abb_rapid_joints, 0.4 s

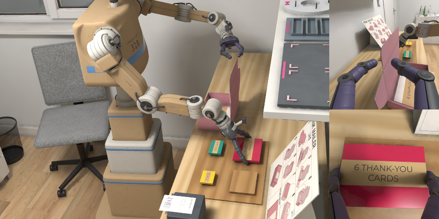R joints 30 -1 12 65 6 -57 78, 594 -344 22, 58 -6 -81, -10 -99 0, 126, tips 0 -82 141, 0 81 142. L joints 61 32 -62 73 -35 29 136, 533 54 263, 24 -95 -20, -97 -23 -8, 24, tips 0 21 146, 0 -20 147. Torso joints 555. Base. Camera 605 -1792 1140, -19 83 -53, 98 16 -11
T_ROB_R: MoveAbsJ [29.6,-1.3,11.8,65.2,6.0,-57.2,77.8], vmax, fine, tool0;
T_ROB_R: g_MoveTo 126.1;
T_ROB_R: Set_thumb [0.0,-82.4,141.0];
T_ROB_R: Set_index [0.0,80.5,142.3];
T_ROB_L: MoveAbsJ [61.1,32.2,-62.5,72.6,-34.6,29.1,135.6], vmax, fine, tool0;
T_ROB_L: g_MoveTo 24.0;
T_ROB_L: Set_thumb [0.0,20.8,146.1];
T_ROB_L: Set_index [0.0,-19.8,146.8];
Set_torso [554.7];
Set_base [0.0,0.0,0.0];

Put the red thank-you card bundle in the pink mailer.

T_ROB_R: MoveAbsJ [24.0,-1.7,9.0,83.6,9.9,-70.0,76.7], vmax, fine, tool0;
T_ROB_R: Set_thumb [0.0,-65.0,147.4];
T_ROB_R: Set_index [0.0,52.5,150.7];
T_ROB_L: MoveAbsJ [61.0,32.3,-62.4,72.9,-34.6,29.0,135.7], vmax, fine, tool0;
T_ROB_L: g_MoveTo 23.6;
T_ROB_L: Set_thumb [0.0,20.9,145.7];
T_ROB_L: Set_index [0.0,-19.6,147.2];
Set_base [0.0,-0.1,0.0];
